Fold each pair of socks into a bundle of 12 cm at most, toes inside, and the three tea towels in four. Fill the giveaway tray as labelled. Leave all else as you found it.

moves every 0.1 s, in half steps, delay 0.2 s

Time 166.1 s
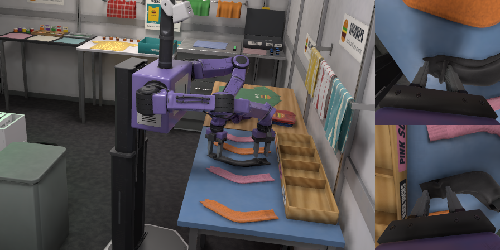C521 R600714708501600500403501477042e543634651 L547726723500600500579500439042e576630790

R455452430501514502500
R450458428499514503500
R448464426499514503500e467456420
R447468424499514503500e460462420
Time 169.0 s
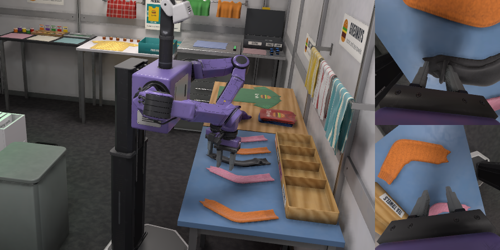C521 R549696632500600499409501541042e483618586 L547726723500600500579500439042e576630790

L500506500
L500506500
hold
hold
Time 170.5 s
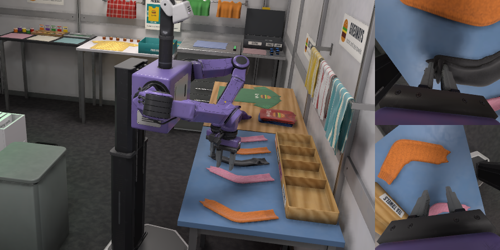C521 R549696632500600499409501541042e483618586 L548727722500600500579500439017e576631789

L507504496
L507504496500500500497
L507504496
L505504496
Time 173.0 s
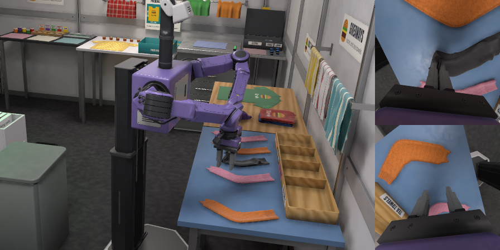C521 R549695632500600499409501541042e483618586 L563715712500600500591500458007e575623786

L537508491500484500500
L537510491500484500500
L535514491500482500500
L535516491499482498500
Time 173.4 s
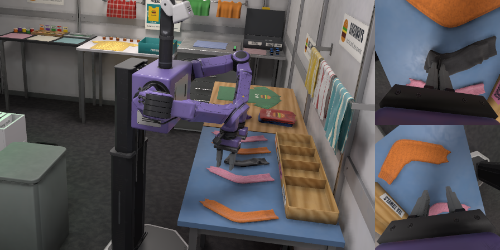C521 R549695632500600499409501541042e483618586 L571716710499600500595501469007e576624785

L531520492499484498500
L530522495500486500500
L526524496500488500500
L522524497500490500500
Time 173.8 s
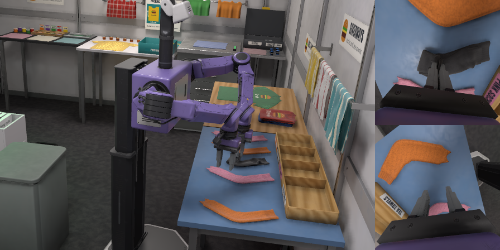C521 R549695632500600499409501541042e483618586 L576720708500600500598500479007e577625783

L514520498499492498500e503520497
L510516499e503518501
Le501512504
hold
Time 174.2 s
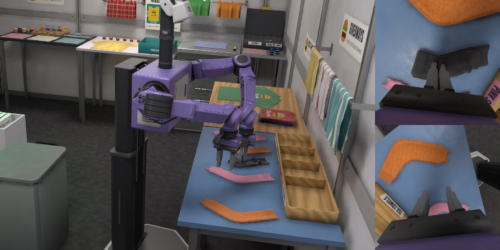C521 R549695632500600499409500541042e483618586 L579723708500600500599500484007e577627781

hold
hold
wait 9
L500500500500498500509
L500498500
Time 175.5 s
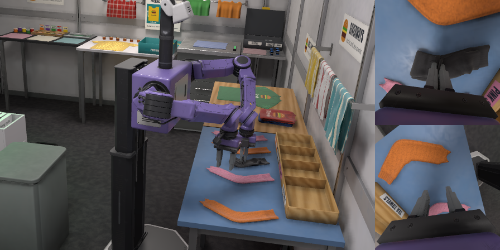C521 R549695632500600499409500541042e483618586 L580724708500600500599500484007e577629782

L500496500501500502510
L500494500
L500492500500500500504
L500488500
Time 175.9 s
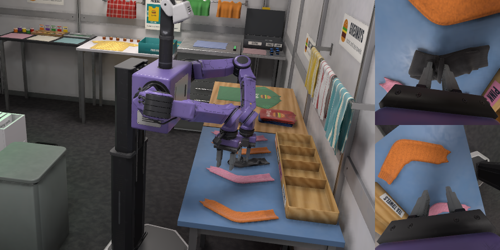C521 R549695632500600499409500541042e483618586 L580723708499600500599501484026e577629782

L500482500500500500506
L502478499500498500500
L504474501500496500504
L511466501500492500500
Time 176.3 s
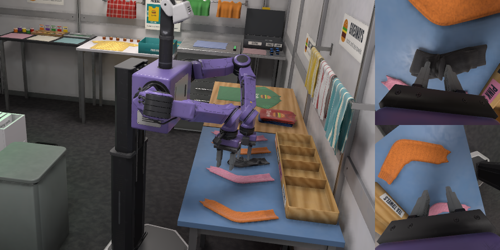C521 R549695632500600499409500541042e483618586 L580720708500600500599500485036e577627782

L520462502498486501500
L533468506498478501500
L545480509500474500500
L552490511500472500500
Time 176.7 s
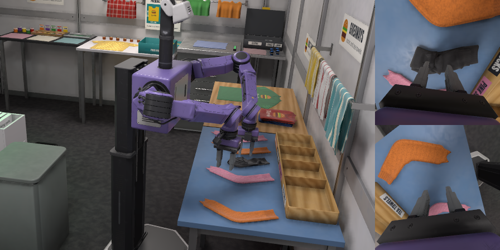C521 R549695632500600499409500541042e483618586 L582715708500600500600500491040e576624783

L554496512500472500500e500504506
L555500514500472500500e501508504
L555504514500472500500e502508499
L550510512500476500500e502510499
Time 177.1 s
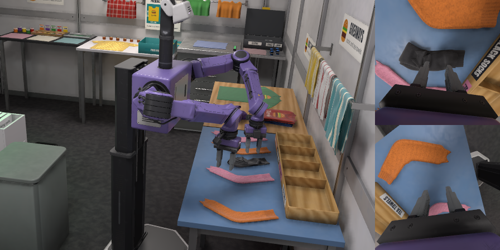C521 R549695632500600499409501541042e483618586 L593713711499600500599501510040e576623785

L543514510500480500500
L532514507500484500500
L523512505500488500500
L511506503
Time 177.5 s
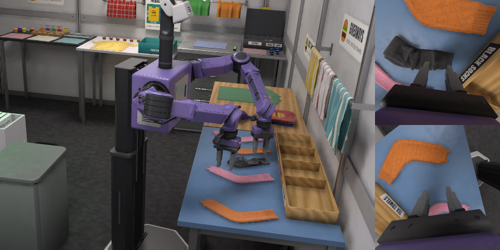C521 R549695632500600499409500541042e483618586 L601715713499600500597501524040e576625785

hold
hold
L502508499
L504516501
L507530502501500502500
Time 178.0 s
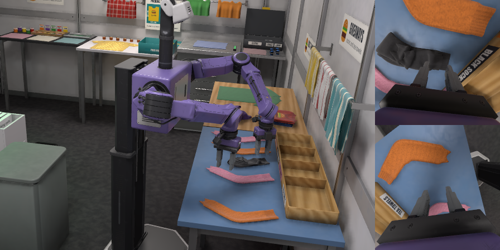C521 R549695632500600499409501541042e483618586 L602716713499600499596501526040e576626784

L509536501499500504500
L509538501
L509534503499500504500
L507526502
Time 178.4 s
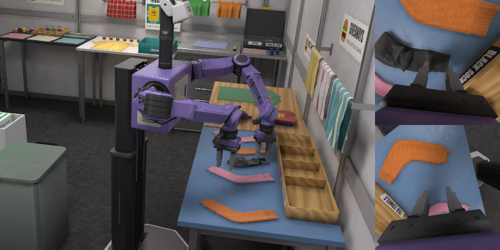C521 R549695632500600499409501541042e483618586 L603721713498600500596502526040e577628783

L505520503e502518499
hold
hold
L502500499
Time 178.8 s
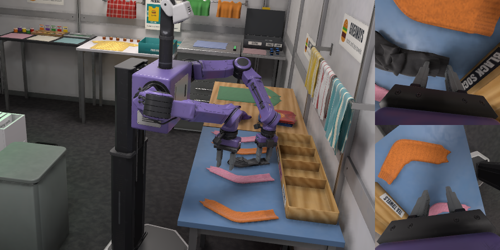C521 R549695632500600499409501541042e483618586 L605726714496600499596504526040e578632782

hold
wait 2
L500502500
L500504500
hold
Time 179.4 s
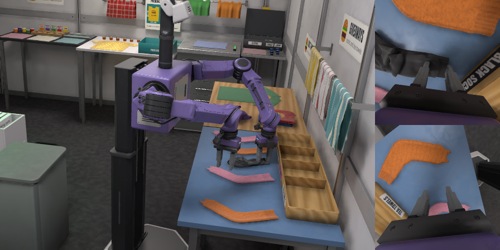C521 R549695632500600499409500541042e483618586 L605726714496600499596504526040e578632782

hold
L500504500
hold
L498504501
L500504500
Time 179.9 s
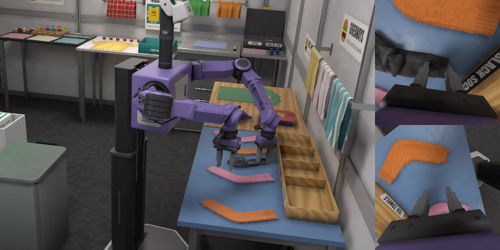C521 R549695632500600499409501541042e483618586 L605727714496600499596504526040e578633782

hold
L500506500
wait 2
L500504500500500500494
L497504499
L496504499500500500493
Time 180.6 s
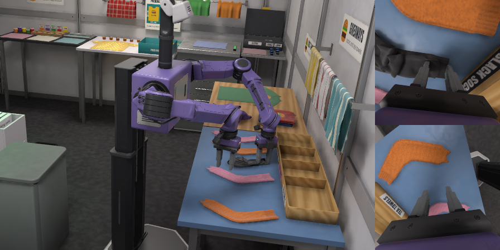C521 R549695632500600499409501541042e483618586 L605727714496600499596504526040e578633782

L496504499
L494506500500500500494
L493506498
L494506500500500500494
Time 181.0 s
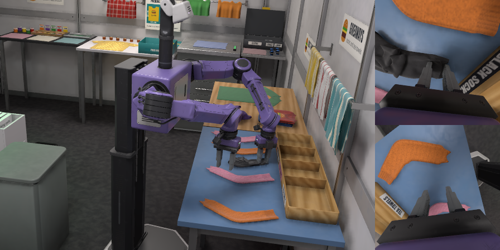C521 R549695632500600499409501541042e483618586 L604727713496600499596504526023e578632782

L494504500
L494506500500500500493
L494506500
L494506500500500500497
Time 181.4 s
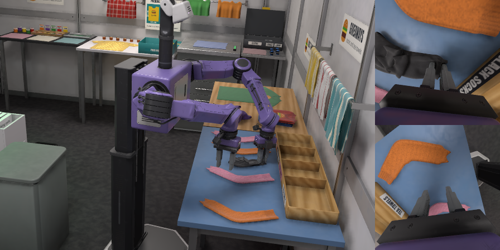C521 R549695632500600499409501541042e483618586 L603727713496600499596504526011e578632782

L493506498
L494506500
L491506499
hold
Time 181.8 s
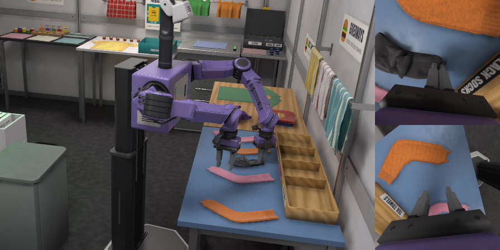C521 R549695632500600499409501541042e483618586 L602727713496600499596504526006e578632782

L494506500
hold
hold
hold
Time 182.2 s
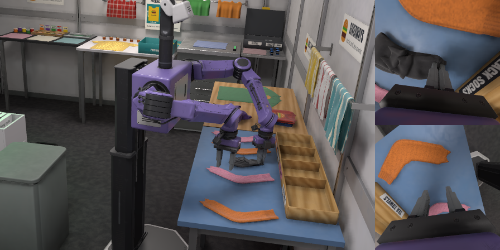C521 R549695632500600499409501541042e483618586 L602727712496600499596504526006e578632782

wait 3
L498498501501502497500
L496494499503502495500
L491486499504504492500
L489478497503506489500
L489470497502508487500
